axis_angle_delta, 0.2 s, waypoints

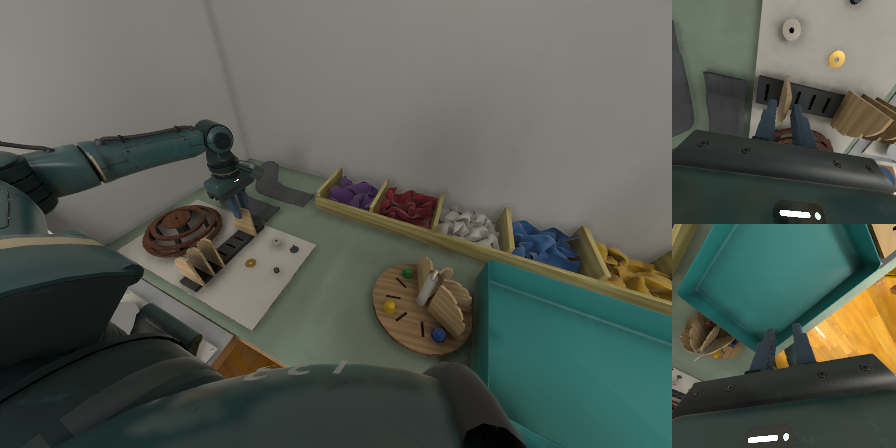R 360 -357 1101, -1 1 -100, -51 -86 0, 24. L 423 484 929, 0 0 -100, -100 0 0, 20. Base. Head 26 43. Camera 104 36 1331, 66 32 -68, 44 -90 0

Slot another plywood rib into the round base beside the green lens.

right position: 0.0 0.0 0.0; rotation: 0.60 -0.64 0.49 0.3
left position: 0.0 0.0 0.0; gripper: 0.2
base: 0.1 0.0 0.0
head: -0.1 -0.2
